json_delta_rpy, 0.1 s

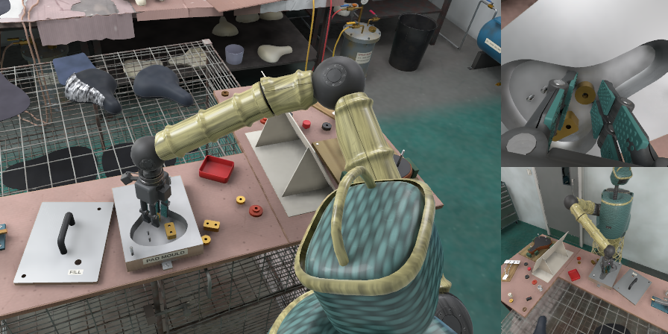R 715 97 914, 0 0 -100, 54 -84 0, 30. Base. Camera -99 324 1906, 61 -39 -69, -48 -87 7

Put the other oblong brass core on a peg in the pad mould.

{"arm": {"position": {"x": -2.0, "y": -2.7, "z": 10.9}, "rotation": {"roll": 0.0, "pitch": 0.0, "yaw": 0.5}}}
